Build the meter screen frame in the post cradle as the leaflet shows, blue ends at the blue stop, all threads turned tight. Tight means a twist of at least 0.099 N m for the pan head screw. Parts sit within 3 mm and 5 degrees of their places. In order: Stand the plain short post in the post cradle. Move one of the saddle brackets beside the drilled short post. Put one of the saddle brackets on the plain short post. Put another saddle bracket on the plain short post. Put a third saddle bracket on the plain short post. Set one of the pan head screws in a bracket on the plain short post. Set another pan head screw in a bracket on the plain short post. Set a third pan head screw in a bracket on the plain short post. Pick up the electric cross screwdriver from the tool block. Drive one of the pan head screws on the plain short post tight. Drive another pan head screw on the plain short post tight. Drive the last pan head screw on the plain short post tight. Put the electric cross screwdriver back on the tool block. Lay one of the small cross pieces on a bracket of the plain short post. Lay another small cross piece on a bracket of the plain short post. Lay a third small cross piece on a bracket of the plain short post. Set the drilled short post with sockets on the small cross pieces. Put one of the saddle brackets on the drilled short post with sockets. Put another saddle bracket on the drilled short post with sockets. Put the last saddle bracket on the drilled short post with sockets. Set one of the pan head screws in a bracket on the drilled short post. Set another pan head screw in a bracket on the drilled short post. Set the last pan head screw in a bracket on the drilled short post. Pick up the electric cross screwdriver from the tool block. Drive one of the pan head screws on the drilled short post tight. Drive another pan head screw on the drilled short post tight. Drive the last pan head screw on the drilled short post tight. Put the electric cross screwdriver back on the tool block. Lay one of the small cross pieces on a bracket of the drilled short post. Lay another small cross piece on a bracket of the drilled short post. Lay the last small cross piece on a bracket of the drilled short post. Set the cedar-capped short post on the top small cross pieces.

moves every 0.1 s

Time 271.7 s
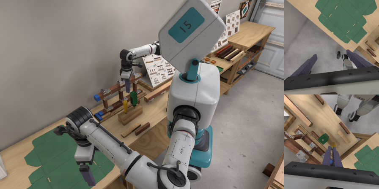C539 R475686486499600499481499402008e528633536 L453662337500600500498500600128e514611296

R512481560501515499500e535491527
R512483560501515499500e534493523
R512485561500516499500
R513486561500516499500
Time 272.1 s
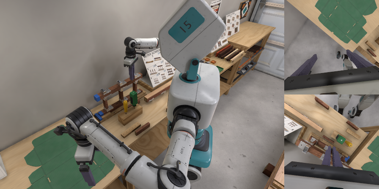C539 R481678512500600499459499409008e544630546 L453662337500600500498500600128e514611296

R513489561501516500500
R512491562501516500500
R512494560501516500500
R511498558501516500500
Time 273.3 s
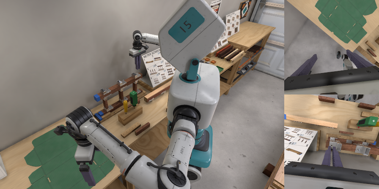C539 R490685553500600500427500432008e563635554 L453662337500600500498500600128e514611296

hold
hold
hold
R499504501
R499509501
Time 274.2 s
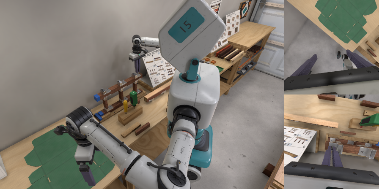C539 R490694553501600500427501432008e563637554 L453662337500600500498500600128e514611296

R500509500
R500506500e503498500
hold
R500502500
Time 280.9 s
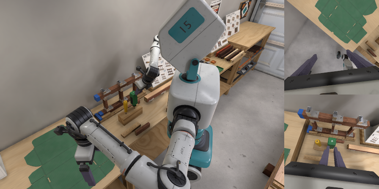C539 R490693486466587536572500569019e528622534 L453662337500600500498500600128e514611296

R500500500500500500540
R500500500500500500535
hold
R500501500
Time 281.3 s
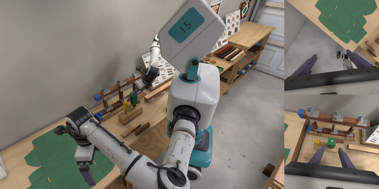C539 R490693486466587536572500569059e528622534 L453662337500600500498500600128e514611296

R498505502
R496511504
R491521508
R488530512
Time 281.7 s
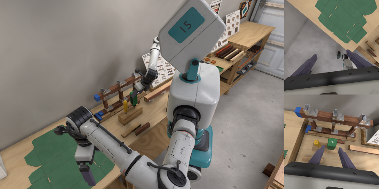C539 R488698488466587536573500569060e529626535 L453662337500600500498500600128e514611296

R486536514
R485537515
R487532513
R490524510
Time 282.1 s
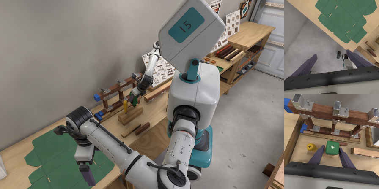C539 R482714494466587537573499569060e530634538 L453662337500600500498500600128e514611296

R494514506
R497507503
R499503501
hold
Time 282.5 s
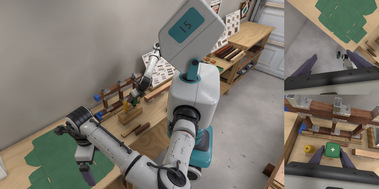C539 R480718496466587536573500569060e530636538 L453662337500600500498500600128e514611296

R500501500
hold
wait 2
R500499500500500500460
R500499500500500500460
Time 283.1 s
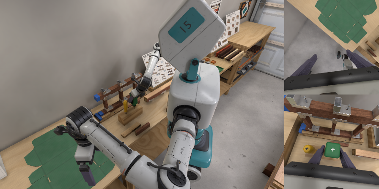C539 R480718496466587536572500569060e530636538 L453662337500600500498500600128e514611296

R500500500500500500460
hold
hold
R500500500500500500460
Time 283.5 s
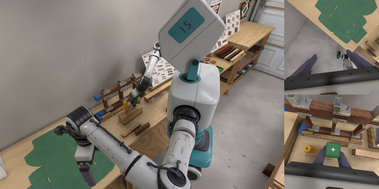C539 R480718496466587536572500569042e530636538 L453662337500600500498500600128e514611296

R500500500500500500490
R500500500500500500490
R500497500500500500490
R500491500
R499481500
R500472500e503481500
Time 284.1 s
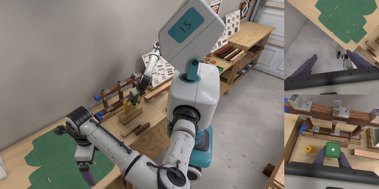C539 R480714496466587536572500569042e531634539 L453662337500600500498500600128e514611296

R500461499
R499450500
R493445501
R483444503
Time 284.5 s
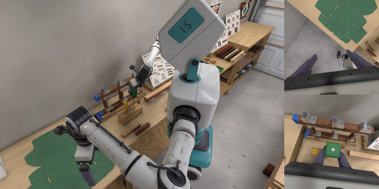C539 R479694496466587536572500569042e534623539 L453662337500600500498500600128e514611296

R472445505
R464448506
R460451507500501501500
R458453507
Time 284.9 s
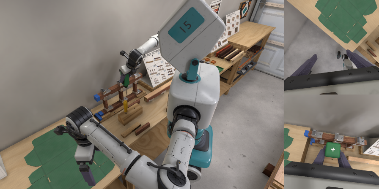C539 R465672499467587536573500568042e533614535 L453662337500600500498500600128e514611296

R456454507
R454456508501500501500
R455460508
R459466507
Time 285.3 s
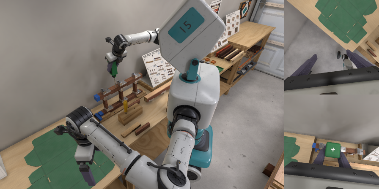C539 R446653503467587536573499568042e525608525 L453662337500600500498500600128e514611296

R465477506501500502500
R472489505
R480503504
R488514502
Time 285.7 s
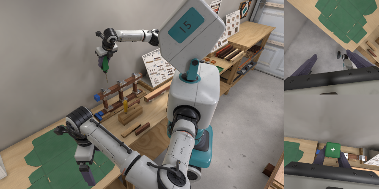C539 R433648505466587536573500568042e520607516 L453662337500600500498500600128e514611296

R495517501
R499511500
R500505500
R500502500
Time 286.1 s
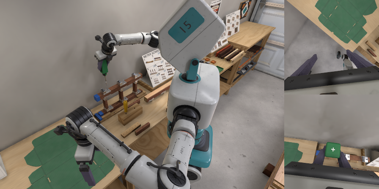C539 R432653505466586537573500568042e519610517 L453662337500600500498500600128e514611296

hold
hold
hold
R501503500
R501507499
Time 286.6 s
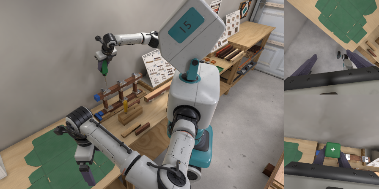C539 R432654506466586537573500568042e519610518 L453662337500600500498500600128e514611296

R501511499
R501512500
R501510500
R500506500
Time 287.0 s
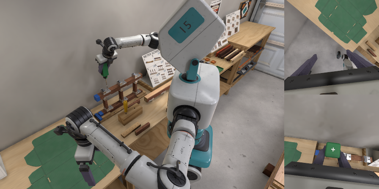C539 R432660505466586537573500568042e519612519 L453662337500600500498500600128e514611296

R500504500
R500505500
R500506500
R500508500
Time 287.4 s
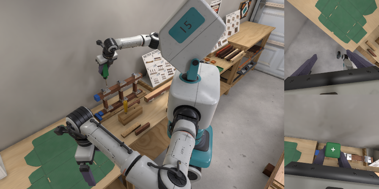C539 R432660505465586537573500568042e519613519 L453662337500600500498500600128e514611296

hold
hold
hold
hold
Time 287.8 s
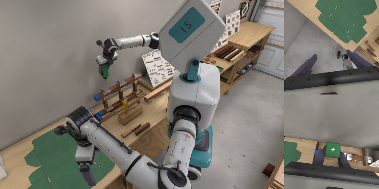C539 R432661505465586537573500568042e519613519 L453662337500600500498500600128e514611296

hold
hold
hold
R500507500
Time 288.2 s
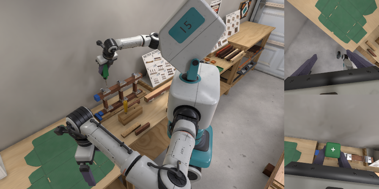C539 R432661505465586537573500568042e519613519 L453662337500600500498500600128e514611296

R500507500
R500508500
hold
R499508501
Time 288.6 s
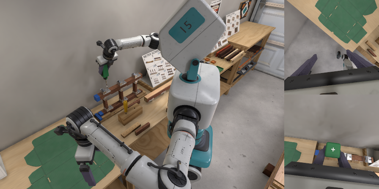C539 R432661505465586537573500568042e519613519 L453662337500600500498500600128e514611296

R499508501
R500508500
R500508500
hold
